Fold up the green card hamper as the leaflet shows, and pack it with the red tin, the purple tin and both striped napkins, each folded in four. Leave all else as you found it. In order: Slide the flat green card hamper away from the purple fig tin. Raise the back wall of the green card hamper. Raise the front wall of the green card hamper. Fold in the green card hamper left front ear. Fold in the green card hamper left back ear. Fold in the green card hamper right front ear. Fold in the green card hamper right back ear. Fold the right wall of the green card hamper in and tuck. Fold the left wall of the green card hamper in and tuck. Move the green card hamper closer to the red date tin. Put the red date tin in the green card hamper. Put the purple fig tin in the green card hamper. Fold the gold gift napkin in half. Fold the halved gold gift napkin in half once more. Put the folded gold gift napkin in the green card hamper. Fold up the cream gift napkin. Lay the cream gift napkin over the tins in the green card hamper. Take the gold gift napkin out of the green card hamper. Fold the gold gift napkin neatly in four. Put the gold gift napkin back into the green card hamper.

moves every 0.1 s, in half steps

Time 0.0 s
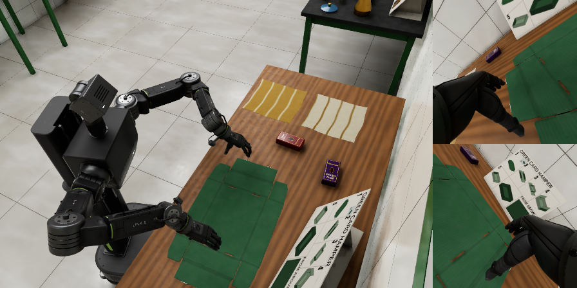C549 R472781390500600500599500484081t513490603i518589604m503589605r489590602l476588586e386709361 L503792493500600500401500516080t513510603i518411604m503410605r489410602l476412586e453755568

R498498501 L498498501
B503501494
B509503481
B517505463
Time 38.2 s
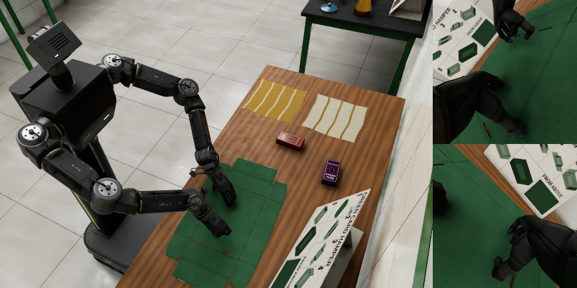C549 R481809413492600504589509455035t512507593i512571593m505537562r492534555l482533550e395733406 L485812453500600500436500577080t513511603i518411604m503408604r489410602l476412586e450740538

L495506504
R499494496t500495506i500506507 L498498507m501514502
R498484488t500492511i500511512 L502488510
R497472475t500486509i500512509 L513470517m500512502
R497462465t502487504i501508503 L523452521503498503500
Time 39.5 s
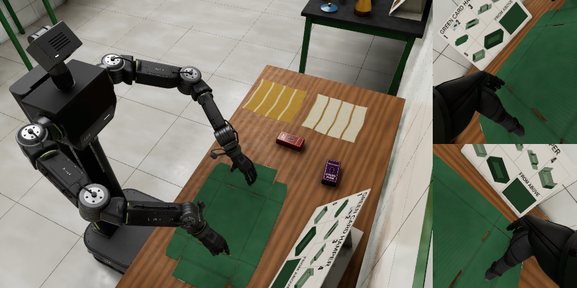C549 R480795387492600504589509456061t513489603i513589604m505537562r492534555l482533550e390726396 L508796467496600503424495564080t513511603i518411604m503411605r489410602l476412586e455729544

R487466411 L589460554503474501500
R489468414500498500500 L587464552503476501500
R490470423 L580466546503478501500
R489474432 L572468543503480501500
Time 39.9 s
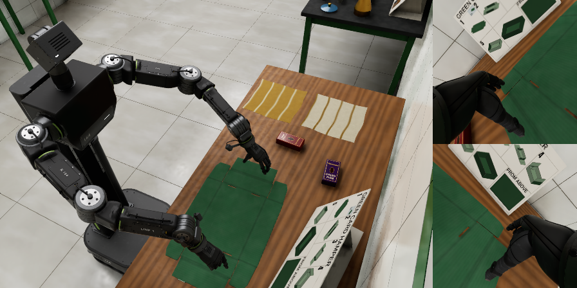C549 R479790373492600505590510457061t513490603i513589604m505537562r492534555l482533550e389725394 L522790475494600503416493553080t513511603i518411604m503411605r489410602l476412586e455727541

R490476442 L562472538503482501500
R491480450497498499500 L553476533503484501500
R493482460 L542482527502488499500
R492486469 L532484522500490500500
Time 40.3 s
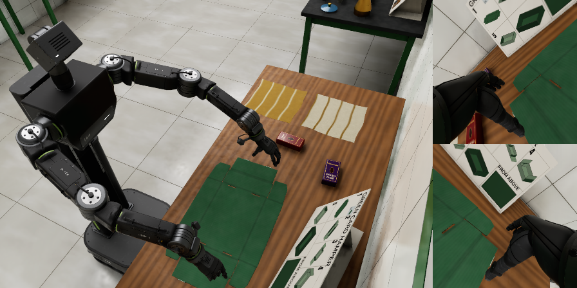C549 R478786364492600504590509457061t513490603i513589604m505537562r492534555l482533550e391724396 L532786481492600504411491545080t513511603i518411604m503411605r489410602l476412586e456725534

R492490479 L518488514
L508492510
hold
R494496502
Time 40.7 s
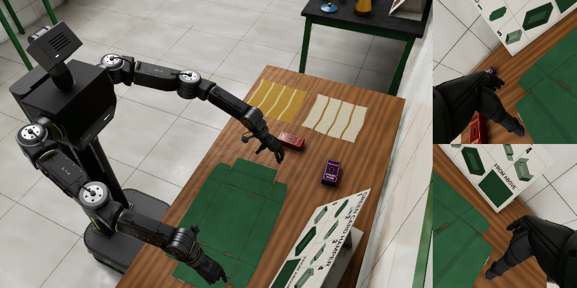C549 R478786361492600504590509458061t513490603i513589604m505537562r492534555l482533550e392724397 L535785482492600503410491543080t513511603i518411604m503411605r489410602l476412586e455725532

L496498501
hold
hold
hold
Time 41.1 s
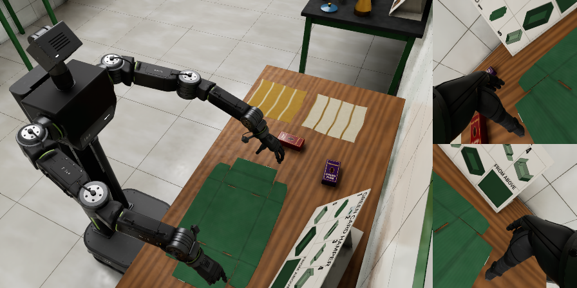C549 R478786361492600503590509457061t513490603i513589604m505537562r492534555l482533550e392724397 L535785482492600503410491543080t513511603i518411604m503411605r489410602l476412586e455725531

hold
L494498502
R493506503e507508508 L494506502e498508490
R493522503e508522510 L494522502e498522490
R494542502e510540515 L494542502e499538485
R495556504e513554517 L496556501e498554484
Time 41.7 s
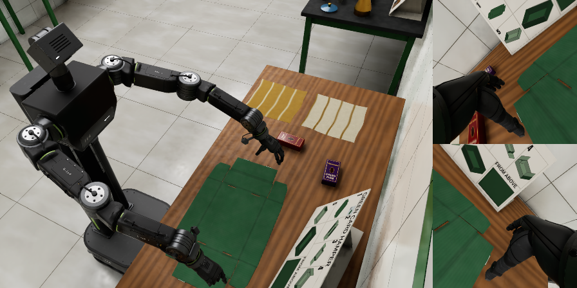C549 R478789361492600503590509457061t513490603i513589604m505537562r492534555l482533550e393726398 L535788483492600504410491543080t513511603i518411604m503411605r489410602l476412586e455727531

R495560504e510560515 L496560501e498560484
R495556504e509558512 L496556501e497558486
R493552505e505556507 L494552500e498556490
R493546503e504552505 L494548500e499552492
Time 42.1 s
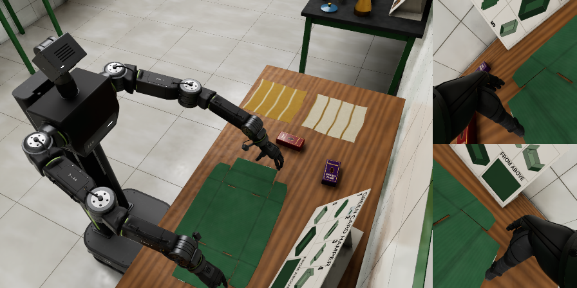C549 R478798361492600503590509457061t513490603i513589604m505537562r492534555l482533550e393735399 L535798483492600504410491543080t513511603i518411604m503411605r489410602l476412586e455736530

R493546503e504552505 L494546500e499552492
R494546502e504552505 L494546502e499552492
R495546504e503552501 L494544502e500552494
R495536504e498548494 L496536501e501546497
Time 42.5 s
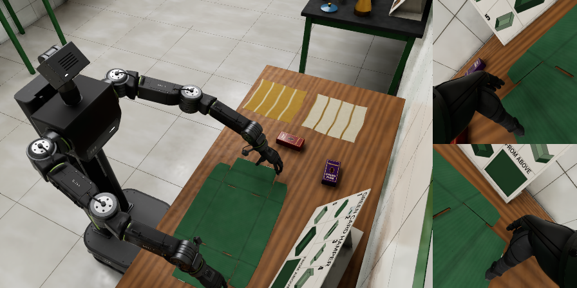C549 R478806361492600504590509457061t513490603i513589604m505537562r492534555l482533550e393743399 L535806482492600504410491543080t513511603i518411604m503411605r489410602l476412586e455744530

Le500532496
L494508502
hold
hold
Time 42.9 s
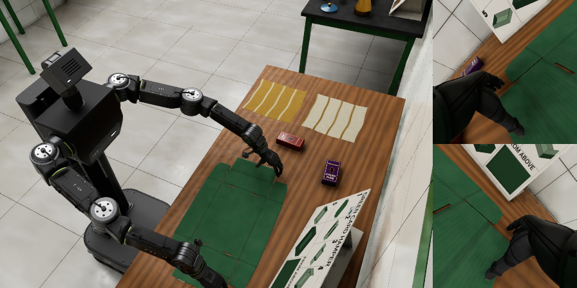C549 R478809361492600503590509457061t513490603i513589604m505537562r492534555l482533550e393747398 L535808482492600503410491543080t513511603i518411604m503411605r489410602l476412586e456748531

hold
hold
R493506505 L494506502502498499500
R491510505 L494510502
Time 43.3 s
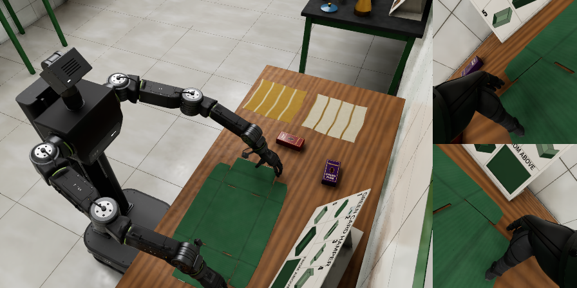C549 R478810361492600503590509457061t513490603i513589604m505537562r492534555l482533550e393747398 L535809483492600504410491543080t513511603i518411604m503411605r489410602l476412586e455748531

R491514505502500499500 L494514502
R491514504 L494514502
R491512505 L494512502
R491508505 L494510502
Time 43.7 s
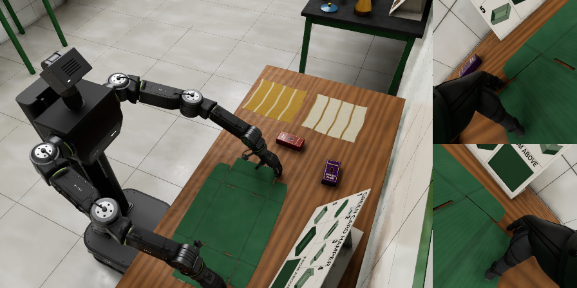C549 R477812362492600504590509458061t513490603i513589604m505537562r492534555l482533550e393749398 L535812483492600504410491542080t513511603i518411604m503411605r489410602l476412586e455749530

R493504505
hold
hold
hold
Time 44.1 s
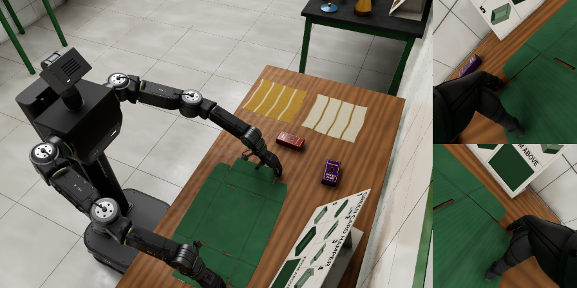C549 R477813362492600504590509457061t513490603i513589604m505537562r492534555l482533550e393749398 L535812483493600504410492542080t513511603i518411604m503411605r489410602l476412586e455750530

hold
Lm500499500
L493502503
R488496507 L485502506
R476498511 L476502511
R462498517 L465500516
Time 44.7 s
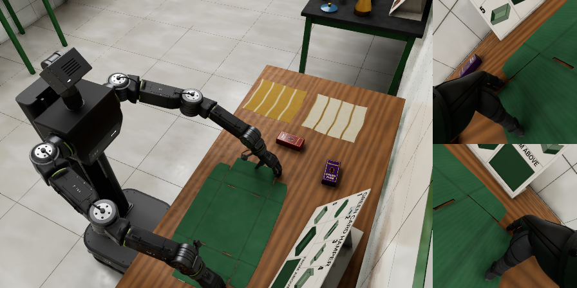C549 R476813362492600504590509457061t513490603i513589604m505537562r492534555l482533550e390749395 L534812483493600504410492542080t513511603i518411604m503408604r489410602l476412586e455750533

R453498522500502500500 L459500520
R450498526 L453500522m500504501
R448498526 L452500525m500504501
R448498526e450484459 L450500526499502503500
